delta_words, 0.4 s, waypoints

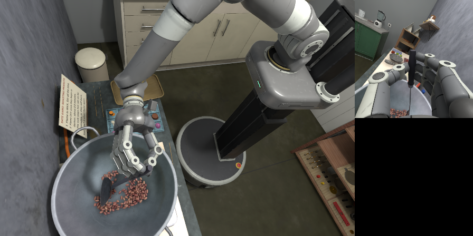R -7 508 132, 19 1 -98, -87 -46 -17, 9, tips 0 -22 175, 30 11 178, 0 11 178, -30 11 177. Base. Camera 950, 16 86 49, 98 -18 0

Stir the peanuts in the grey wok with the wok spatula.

R left 16 down 11 near 8 tipnear 10 cw 1 tipleft 4 close 9t500529486i500485493m500482491r500486494
